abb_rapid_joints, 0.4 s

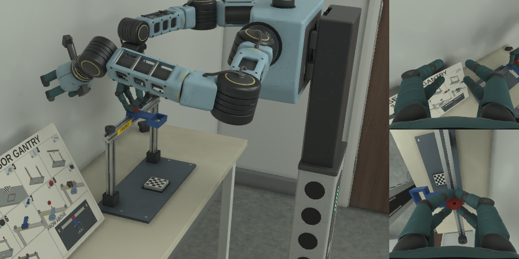R joints 86 -11 -88 65 86 -91 86, 432 138 258, 0 0 -100, 99 -17 0, 0, tips 20 -5 130, 19 8 130, -19 13 130, -19 -12 130. L joints 105 106 -96 107 -61 52 -128, 484 441 400, 70 -42 -57, -51 -86 0, 38, tips 18 27 131, 19 -27 131, -19 -27 131, -19 27 131. Torso joints 756. Base. Camera -283 1666 924, 30 -87 -40, -94 -34 4
T_ROB_R: MoveAbsJ [86.4,-11.3,-88.3,65.5,86.0,-90.6,86.4], vmax, fine, tool0;
T_ROB_R: g_MoveTo 0.0;
T_ROB_R: Set_thumb [19.7,-4.7,129.8];
T_ROB_R: Set_index [18.6,8.0,130.0];
T_ROB_R: Set_middle [-18.6,13.1,129.9];
T_ROB_R: Set_ring [-18.6,-11.8,129.9];
T_ROB_L: MoveAbsJ [104.8,105.6,-95.6,106.6,-60.5,52.4,-128.2], vmax, fine, tool0;
T_ROB_L: g_MoveTo 38.3;
T_ROB_L: Set_thumb [18.5,27.4,131.2];
T_ROB_L: Set_index [18.6,-27.1,131.0];
T_ROB_L: Set_middle [-18.6,-26.7,130.9];
T_ROB_L: Set_ring [-18.6,26.5,131.3];
Set_torso [755.8];
Set_base [0.0,0.0,0.0];

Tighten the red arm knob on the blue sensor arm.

T_ROB_R: MoveAbsJ [85.6,-11.1,-86.9,66.0,84.5,-91.8,150.6], vmax, fine, tool0;
T_ROB_R: g_MoveTo 0.5;
T_ROB_R: Set_thumb [18.9,1.1,127.3];
T_ROB_R: Set_index [18.6,-2.9,124.9];
T_ROB_R: Set_middle [-18.6,2.6,125.7];
T_ROB_R: Set_ring [-18.6,-2.6,126.1];
T_ROB_L: MoveAbsJ [104.9,105.5,-95.3,106.6,-60.6,52.7,-127.9], vmax, fine, tool0;
T_ROB_L: Set_index [18.6,-27.1,131.8];
T_ROB_L: Set_middle [-18.6,-25.9,131.1];
T_ROB_L: Set_ring [-18.6,26.9,131.3];
Set_torso [754.2];
Set_base [-0.1,0.1,0.0];
